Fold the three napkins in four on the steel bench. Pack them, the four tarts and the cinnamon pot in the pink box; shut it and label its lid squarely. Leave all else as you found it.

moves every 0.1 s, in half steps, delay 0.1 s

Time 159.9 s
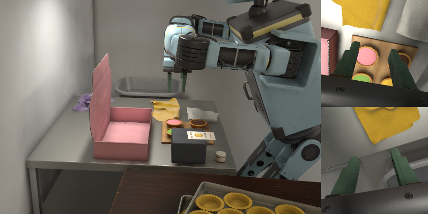C521 R517615656500600500401500512049e542564729 L515613600500600500600500495045e519557523

R503500507502490500500e505494507 L502506509
Le499496504
L502500502
hold
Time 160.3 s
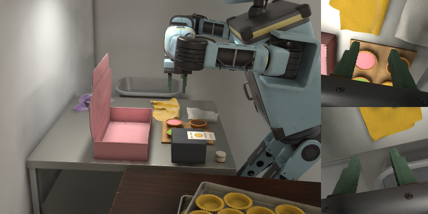C521 R518615657500600500400500505046e543563730 L515615602500600500600500495045e519557525

L500502500
R500500500500500500497 L498502500
R500510498500498500497 L500510502
R501520496 L503520503500500500497
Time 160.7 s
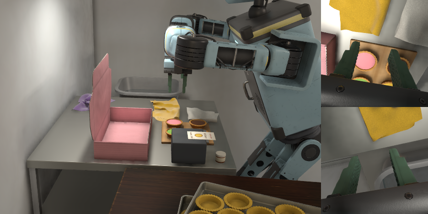C521 R518615657500600500400500505044e543563730 L515615602500600500600500495045e519557525

R501530494500498500500 L503530505
R502534492500496500497 L503534505500500500497
R500538492500496500500 L503538507
R500540492500496500500 L503540507
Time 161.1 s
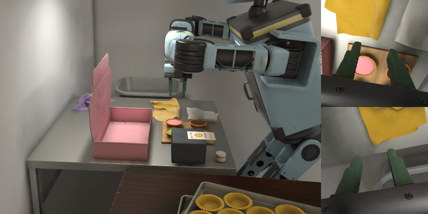C521 R518621656500600501400500502040e542566729 L516621603500600500600500495041e518560526

R502542492500496500500 L505544507
R502544492500496502495 L505544507500500500497
R502542492498496502500 L503542505e499518506
R501538494500496500500 L501538504e499514506
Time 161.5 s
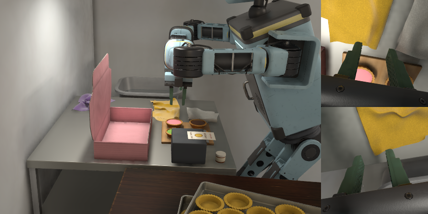C521 R518630654500600500400500500035e541571728 L517630605500600500600500495038e517566528

R501532496500498500500 L502532502
R501530496 L502528500
R500524498 L500524502
R500522500500500500497 L502522502
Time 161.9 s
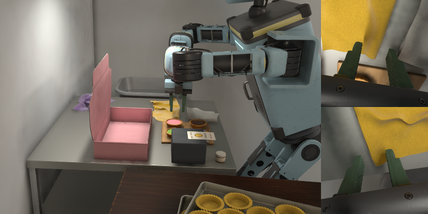C521 R518638653500600500400500498035e541574727 L517637605500600500600500495038e517569529

R500520500500500500497 L500520500
R500520500e498502498 L500520500
R500518500 L500518500
R498514500 L500514500
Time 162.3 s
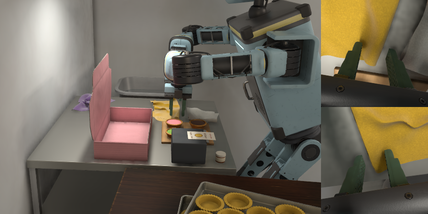C521 R519642653500600500400500498032e541576726 L517642606500600500600500495038e517572529

R500510500 L500510500
R500506500 L500506500
R500504500
hold
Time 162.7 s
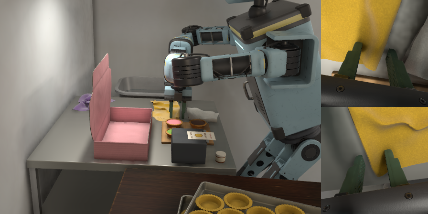C521 R518645653500600500400500498032e541577726 L517644606500600500600500495038e517573530

L500500500
R500500500500500500496 L500500500500500500492
hold
hold
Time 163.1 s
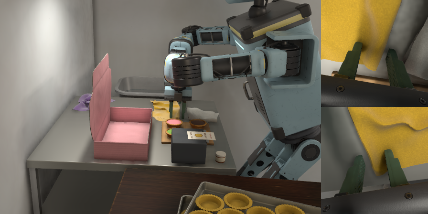C521 R518645653500600500400500498028e541577726 L517644606500600500600500495038e517573530

hold
R500500500500500500494 L500500500500500500494
hold
hold
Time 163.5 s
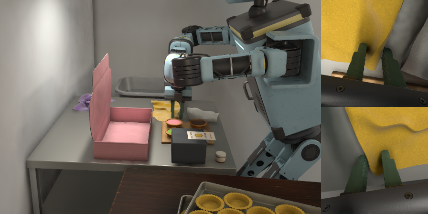C521 R518645653500600500400500498022e541577726 L517644606500600500600500495024e517573530

hold
R500500500500500500495 L500500500500500500492
hold
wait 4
L500500500500500500503
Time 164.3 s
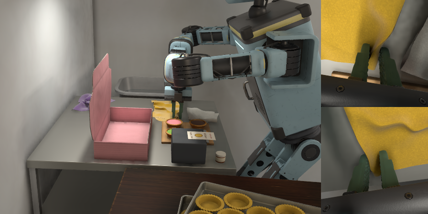C521 R518645653500600500400500498017e541577726 L517644606500600500600500495016e517573530

hold
hold
L500500500500500500497
hold
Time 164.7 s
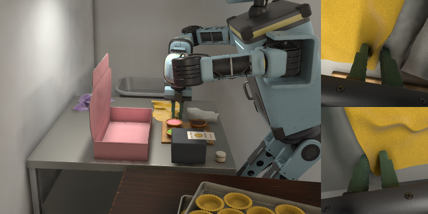C521 R518645653500600500400500498017e541577726 L517644606500600500600500495016e517573530

hold
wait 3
L500500500500500500503
hold
hold
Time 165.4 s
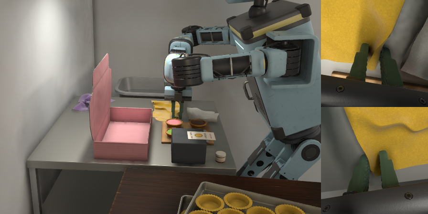C521 R518645653500600500400500498017e541577726 L517644606500600500600500495019e517573530

L500500500500500500497
hold
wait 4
L500500500500500500503
hold
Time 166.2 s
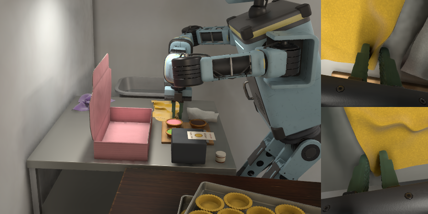C521 R518645653500600500400500498017e541577726 L517644606500600500600500495016e517573530

hold
L500500500500500500497
hold
hold
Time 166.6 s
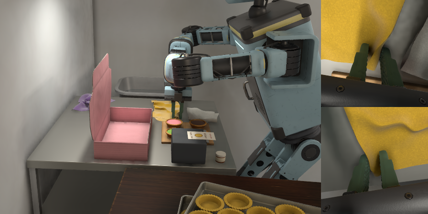C521 R518645653500600500400500498017e541577726 L517644606500600500600500495016e517573530

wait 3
L500500500500500500503
hold
hold
L500500500500500500497
